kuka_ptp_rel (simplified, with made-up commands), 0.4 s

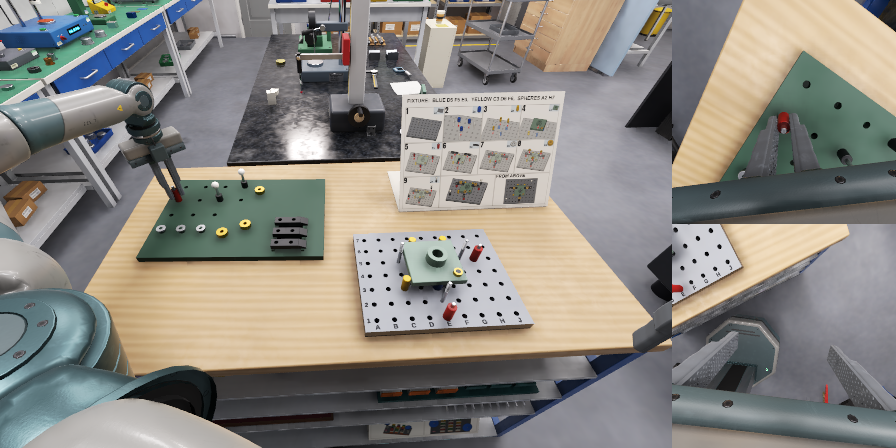R joints 102 55 -85 129 -75 98 -105, 453 -260 224, 0 0 -100, 0 -100 0, 128. L joints 76 85 -84 75 -89 81 -118, 461 760 47, 0 0 -100, 96 -29 0, 16. Torso joints 724. Base. Head 31 45. Camera 124 44 582, 61 36 -71, 51 -86 0

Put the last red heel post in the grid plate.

R: PTP_REL {A1 -0.01, A2 0.06, A3 0.00, A4 0.02, A5 -0.01, A6 -0.01, A7 -0.04}
L: PTP_REL {A1 2.96, A2 0.82, A3 2.77, A4 3.61, A5 -1.34, A6 5.62, A7 2.87}
L: GRIP(0.0)
